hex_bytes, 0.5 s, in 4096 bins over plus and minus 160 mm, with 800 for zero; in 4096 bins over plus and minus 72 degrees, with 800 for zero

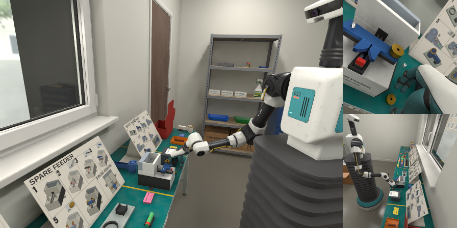R 52 627 1015, 0 100 0, -94 0 35, 34, tips 15 22 124, 24 71 126, 6 72 125, -10 41 66, -21 39 59. Base. Camera 1424, 1 27 96, 100 -4 0

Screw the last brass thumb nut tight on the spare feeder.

8057F48648087F67E4A36800800800800800800800800800800800800800800800800800800
